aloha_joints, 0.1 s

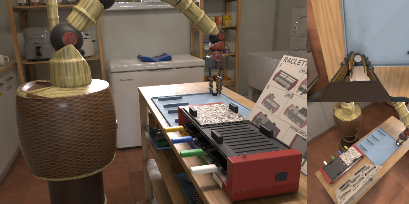R joints -13 43 27 59 1 50 103, 742 165 35, 0 1 -100, -100 1 0, 25. Torso joints 255. Camera 113 -1204 408, 20 94 -28, 97 -22 -4
[-0.223, 0.755, 0.463, 1.038, 0.012, 0.880, 1.793, 0.19, 0.255]

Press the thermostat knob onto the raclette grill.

[-0.222, 0.726, 0.460, 1.054, 0.012, 0.897, 1.792, 0.00, 0.255]
